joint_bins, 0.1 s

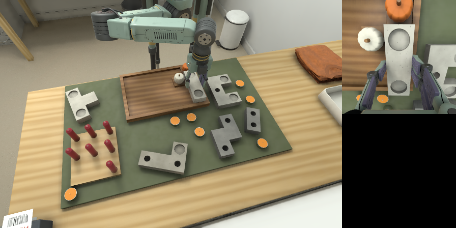R joints 52 103 -71 131 -68 96 -114, 548 93 69, 0 -1 -100, -28 96 -1, 53. Torso joints 618. Base. Camera 1104 -6 701, -53 0 -85, -4 100 3

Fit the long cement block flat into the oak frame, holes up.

128 127 127 129 127 127 128 87 128 128 128 128
